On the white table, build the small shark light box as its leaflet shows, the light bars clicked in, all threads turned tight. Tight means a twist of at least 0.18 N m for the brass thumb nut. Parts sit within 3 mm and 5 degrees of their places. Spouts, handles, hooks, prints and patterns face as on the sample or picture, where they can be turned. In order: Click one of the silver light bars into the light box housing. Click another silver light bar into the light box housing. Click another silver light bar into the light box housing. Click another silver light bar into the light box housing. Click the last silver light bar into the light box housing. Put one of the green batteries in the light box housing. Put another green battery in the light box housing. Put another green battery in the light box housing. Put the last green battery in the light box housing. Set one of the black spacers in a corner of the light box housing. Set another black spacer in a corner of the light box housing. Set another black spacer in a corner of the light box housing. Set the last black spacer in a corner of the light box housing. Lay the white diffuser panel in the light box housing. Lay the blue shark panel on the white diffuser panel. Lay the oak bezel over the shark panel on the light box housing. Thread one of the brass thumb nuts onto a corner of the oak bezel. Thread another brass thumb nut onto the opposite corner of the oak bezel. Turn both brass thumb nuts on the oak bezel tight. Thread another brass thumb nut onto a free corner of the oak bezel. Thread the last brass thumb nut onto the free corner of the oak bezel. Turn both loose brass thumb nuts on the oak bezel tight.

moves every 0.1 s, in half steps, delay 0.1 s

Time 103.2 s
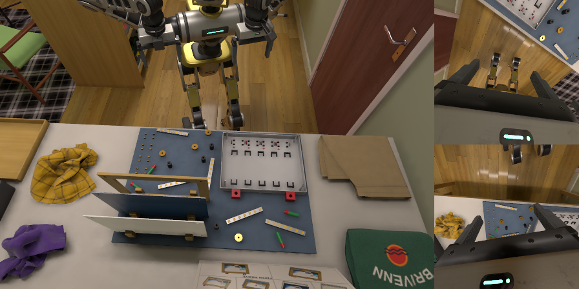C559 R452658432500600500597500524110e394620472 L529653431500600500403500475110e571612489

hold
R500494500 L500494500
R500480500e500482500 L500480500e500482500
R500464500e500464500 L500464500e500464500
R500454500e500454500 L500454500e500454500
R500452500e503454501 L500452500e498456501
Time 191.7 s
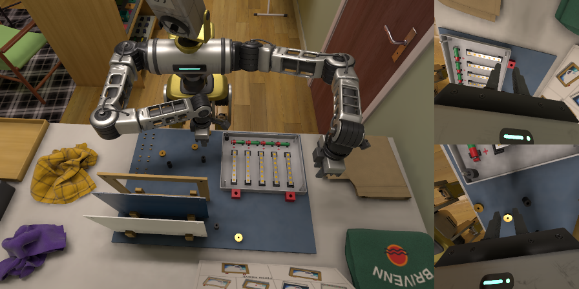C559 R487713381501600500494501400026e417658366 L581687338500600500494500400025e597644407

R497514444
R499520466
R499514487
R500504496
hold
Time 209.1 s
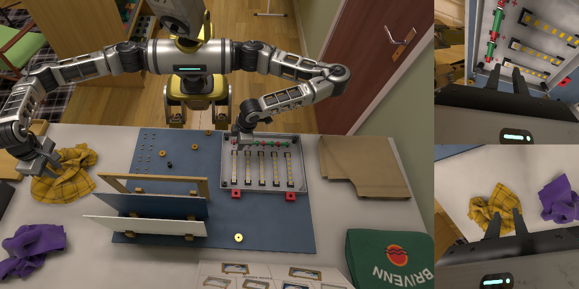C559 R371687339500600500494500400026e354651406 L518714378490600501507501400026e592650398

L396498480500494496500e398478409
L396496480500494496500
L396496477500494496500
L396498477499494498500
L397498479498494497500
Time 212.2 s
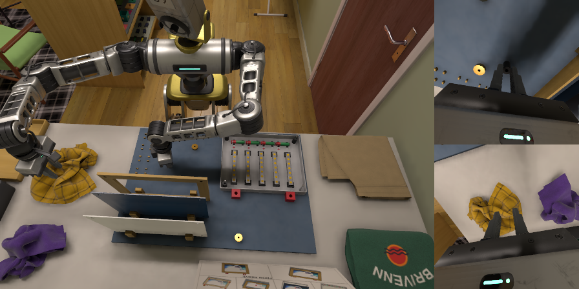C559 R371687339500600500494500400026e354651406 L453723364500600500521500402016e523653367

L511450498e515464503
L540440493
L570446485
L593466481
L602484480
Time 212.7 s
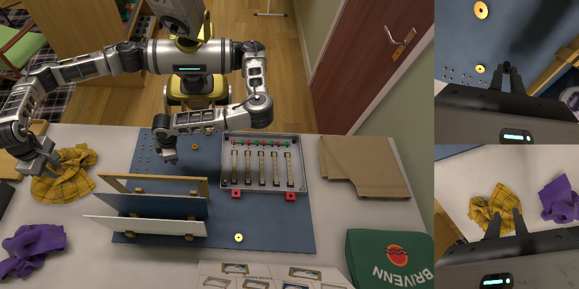C559 R371687339500600500494500400026e354651406 L461712362500600500521500402016e532645367

L604492479
L604494479
L604494479
L605494478
L605494478
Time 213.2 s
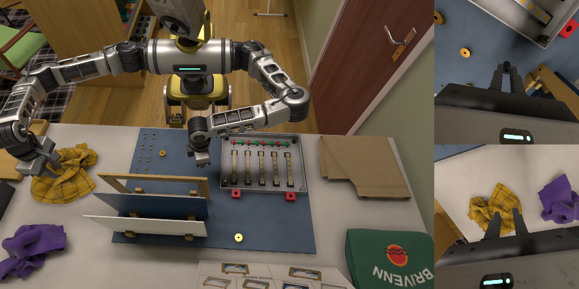C559 R371687339500600500494500400026e354651406 L489709357500600500521500402016e558644373

L605494481e581500548
L605494481e577500552
L604494479e568504553
L605494478e562506554
L605494478
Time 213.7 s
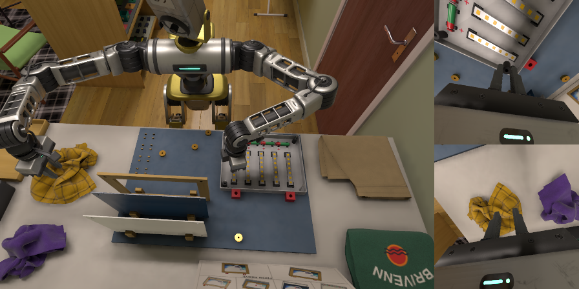C559 R371687339500600500494500400026e354651406 L517707351500600500521500402016e580645386

L604494479
L604494479
L603492477
L605492478
L605494478
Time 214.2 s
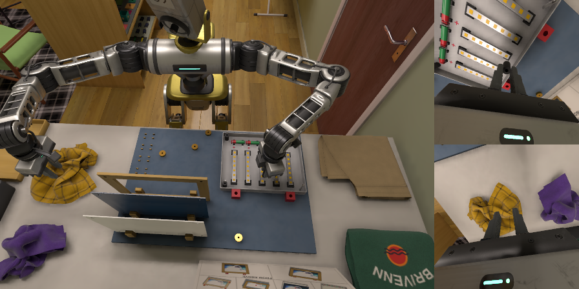C559 R371687339500600500494500400026e354651406 L545706345500600500521500402016e592648399

L604496479
L599498479e513498527
L591500482
L566508487
L542520492
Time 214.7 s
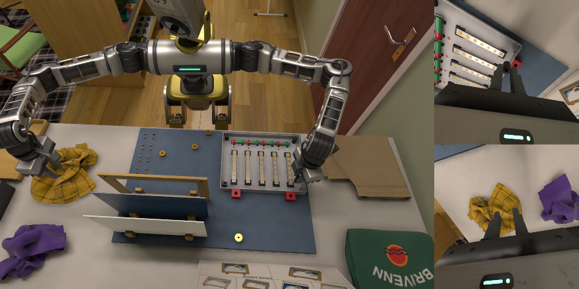C559 R371687339500600500494500400026e355652406 L572705339499600500521500402016e597649407

L520516495
hold
hold
hold
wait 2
L498504501
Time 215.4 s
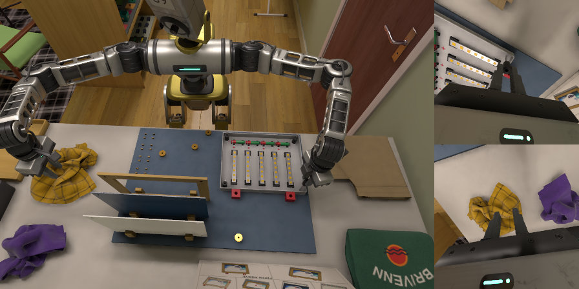C559 R371687339500600500494500400026e355652406 L578707338500600500521500402016e598651407

L498510501
L498514501
L498512501
L500510500
L500512500
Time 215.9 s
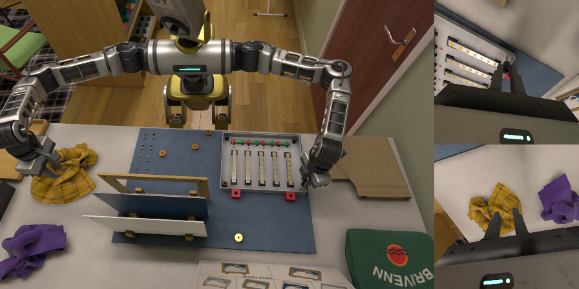C559 R371687339500600500494500400026e355652406 L577710338500600500521500402016e598651407

L500512500
L500512500
L500510500
hold
hold
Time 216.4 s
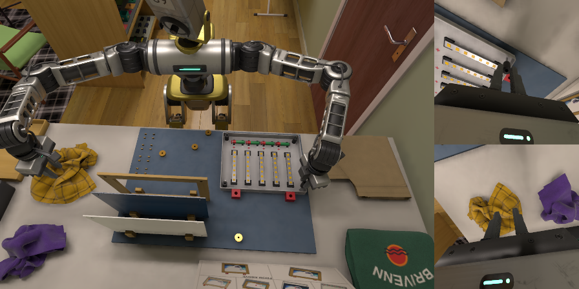C559 R371687339500600500494500400026e355652406 L577713338500600500521500402016e598652407

hold
L500520500
L500538500
L500546500
L500538500
L500524500
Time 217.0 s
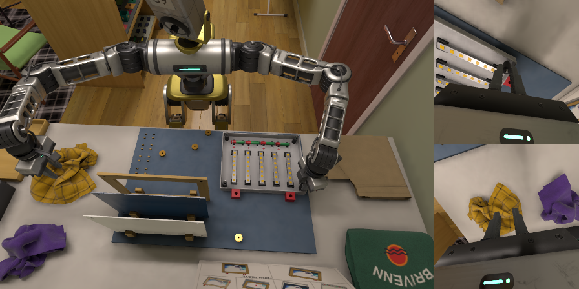C559 R371687339500600500494500400026e355652406 L577719338500600500521500402016e598654407

L500508500498500501510
L500500500498500501507
hold
hold
hold
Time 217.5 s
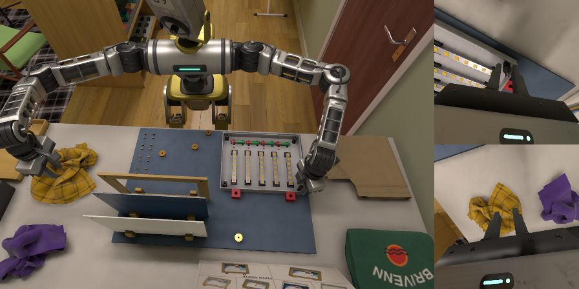C559 R371687339500600500494500400026e355652406 L577722338500600499521500402023e598655407

hold
R485500495492504482500 L503478501
R467500491482510462500 L508454502
R454500492477514441500 L521432509
R450498494474518427500 L536422514
R453494499473518421500 L545418518502500499500
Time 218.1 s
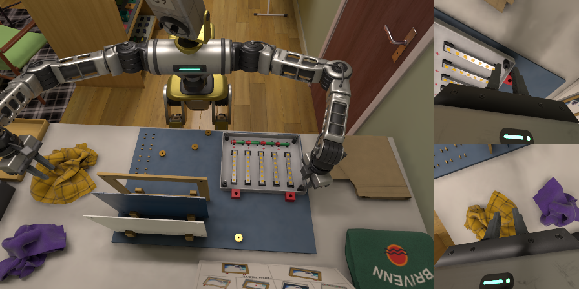C559 R364687337532594487484491402026e351654412 L581711340500600499521499402023e599653409

R457490509474518420500 L548420518502500499503
R461486525478516418500 L551424519e506478518
R465484543479512417500 L548428518
R472482560479510417500 L537442516
R482482568482508421500 L527462510
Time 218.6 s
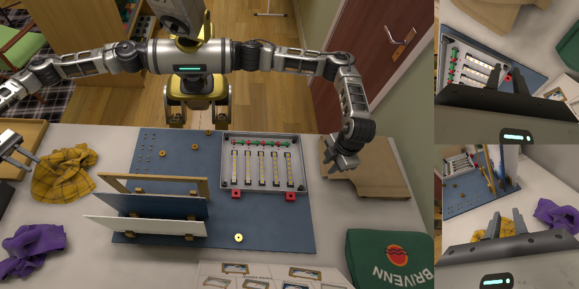C559 R353684344582543462462491408026e347660424 L593691345500600500521500402026e601649415

R489482560485504435500 L514480504
R492486542491502452500
R496492521495500475500 L500500500
hold
hold
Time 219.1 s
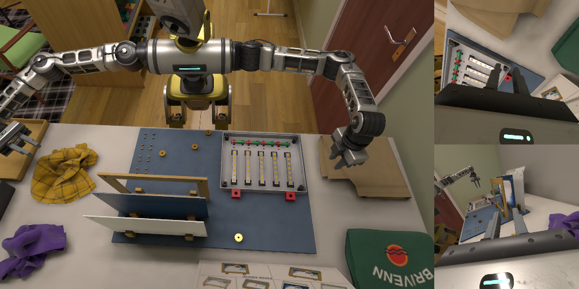C559 R350681356590501457457500410026e346662432 L596687346500600500520500402026e601648416

hold
hold
B500500501
B500500509
B500500524
R503500498 B500500541
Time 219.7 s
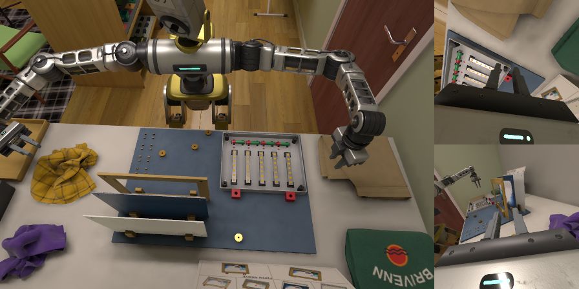C559 R351681354591501458458500409026e346662431 L596687347500600500521500402026e601648417

L503500501 B500500555
L504500502 B500500564
R502500499 B500500568
B500500567
B500500561
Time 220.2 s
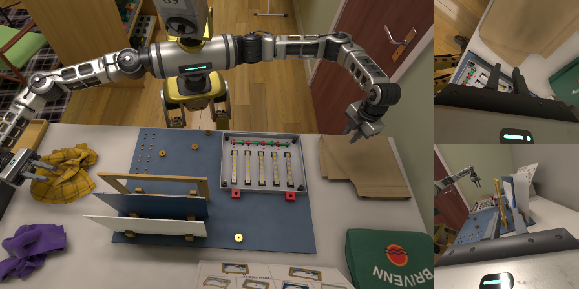C559 R377681328598501480480500402026e356662399 L618687377500600500543500410026e606648450

B500500550
B500500536
R497500502 L499500498 B500500519
L498500497
R496500500
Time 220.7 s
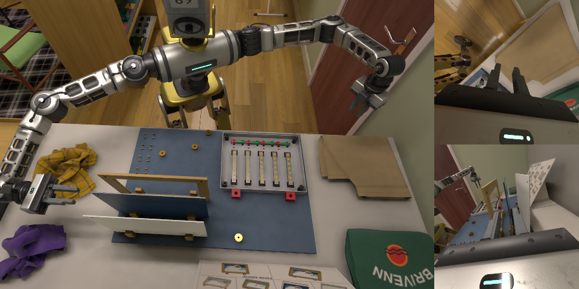C559 R396681316600501494494500400026e363662385 L627687398500600500555500417026e606648465

L499500498
hold
hold
R507510489
R517520474500500500503
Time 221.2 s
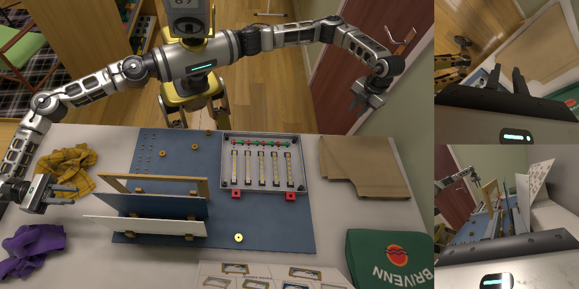C559 R395681316600501493493500400026e364663385 L627687397500600500555500417026e606648464

R531532459
R541540451
R546540452501500497500
R543536459
R533528469500500500500
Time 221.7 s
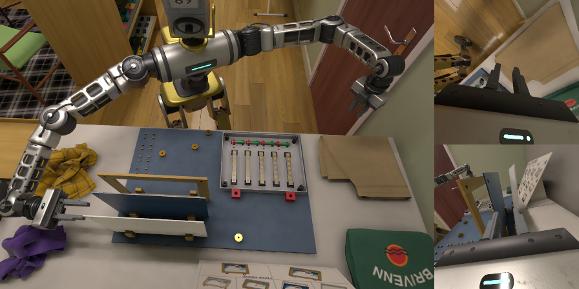C559 R403689306600500494494500400029e371669375 L627687397500600500555500417026e606648464

R523518480
R513508490
hold
hold
hold
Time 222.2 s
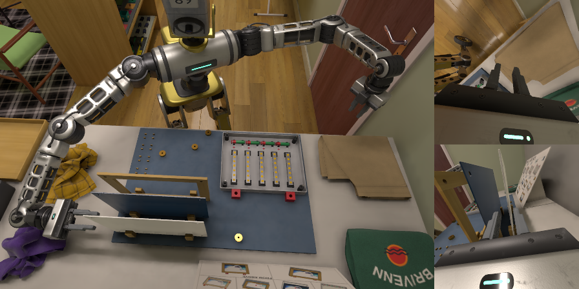C559 R409693301600500494494500400029e377673370 L627687397500600500555500417026e606648464

R513500499
R527500498
R532500500
R531500498
R529500497
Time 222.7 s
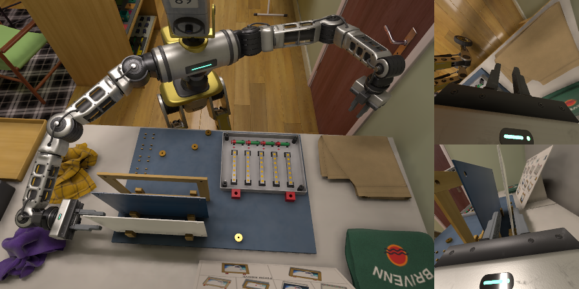C559 R414693301600500494494500400029e375672371 L627687397500600500555500417026e606648464

R525500499500498500471
R514500501
R504500500500500500500
R502500499
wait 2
R502496499
R502476499
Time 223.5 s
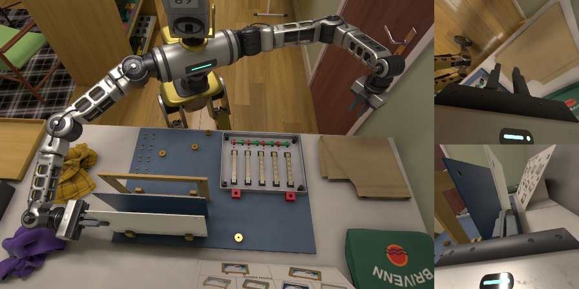C559 R418693301600500495495500400003e375672371 L627687397500600500555500417026e606648464

R502450499
R498428501
R498420501
R500416500
R500412500
